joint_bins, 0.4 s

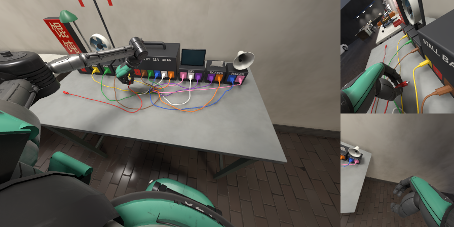R joints 102 79 -40 111 -97 113 -140, 394 -386 415, 1 1 -100, 96 -27 0, 24, tips 15 27 124, 24 66 125, 6 66 125, -10 40 66, -21 39 59. L joints 90 58 -91 86 55 -106 136, 528 445 62, 9 8 -99, 32 -95 -5, 6, tips 15 -34 125, 24 -56 125, 6 -55 125, -10 -43 56, -22 -42 51. Torso joints 230. Base. Head 21 46. Camera 134 29 452, 54 25 -80, 36 -93 -5

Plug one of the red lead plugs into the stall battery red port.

128 128 128 128 128 128 128 63 128 128 128 128 128 128 128 128 128 128 128 128 128 128 128 130 123 123 119 131 131 132 0 128 126 126 128 128 128 128 128 128 128 128 128 128 128 128 128 128 128 128 128 128
